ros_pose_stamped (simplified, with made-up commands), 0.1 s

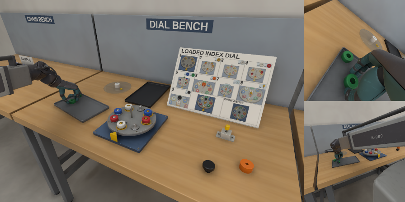R 660 229 20, 0 0 -100, 98 -22 0, 32, tips 15 24 122, 24 72 123, 6 70 123, -9 31 78, -18 33 70. Base. Camera 138 -590 494, 74 45 -50, 50 -86 -3
pose: {position: {x: 0.6599, y: 0.2285, z: 0.0203}, orientation: {x: -0.780, y: -0.626, z: 0.000, w: 0.003}}
gripper: {position: 0.0319}
thumb: {thumb_x: 0.0152, thumb_y: 0.0239, thumb_z: 0.1220}
index: {index_x: 0.0236, index_y: 0.0718, index_z: 0.1229}
middle: {middle_x: 0.0064, middle_y: 0.0699, middle_z: 0.1231}
ring: {ring_x: -0.0088, ring_y: 0.0314, ring_z: 0.0785}
little: {little_x: -0.0183, little_y: 0.0325, little_z: 0.0702}
base: {forward: 0.0000, left: 0.0000, turn_left: 0.000}

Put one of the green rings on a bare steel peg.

pose: {position: {x: 0.6600, y: 0.2285, z: 0.0204}, orientation: {x: -0.780, y: -0.626, z: 0.000, w: 0.003}}
gripper: {position: 0.0276}
thumb: {thumb_x: 0.0152, thumb_y: 0.0289, thumb_z: 0.1210}
index: {index_x: 0.0236, index_y: 0.0698, index_z: 0.1229}
middle: {middle_x: 0.0064, middle_y: 0.0679, middle_z: 0.1221}
ring: {ring_x: -0.0088, ring_y: 0.0304, ring_z: 0.0755}
little: {little_x: -0.0173, little_y: 0.0315, little_z: 0.0692}
